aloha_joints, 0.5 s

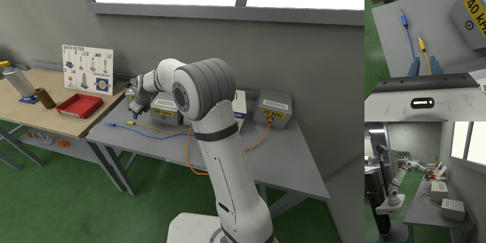R joints -39 31 88 21 40 -46, 547 453 83, 15 41 -90, 94 -33 1, 28. Torso joints 390. Base. Camera 6 159 576, 72 8 -69, 11 -99 0
[-0.673, 0.544, 1.538, 0.360, 0.699, -0.800, 0.26, 0.390, 0.000, 0.000, 0.000]

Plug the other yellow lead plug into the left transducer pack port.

[-0.680, 0.661, 1.411, 0.446, 0.762, -1.020, 0.26, 0.390, 0.000, 0.000, 0.000]
